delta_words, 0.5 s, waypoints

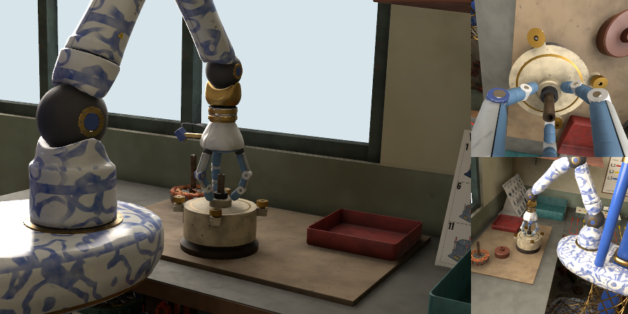R -21 343 1409, 0 100 0, 73 0 69, 42, tips 0 -29 146, 25 14 146, -25 15 147. Base. Camera 473, 1 19 98, 100 -3 0

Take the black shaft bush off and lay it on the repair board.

R up 2 close 13t500507500i494497500m506496500 B500500500
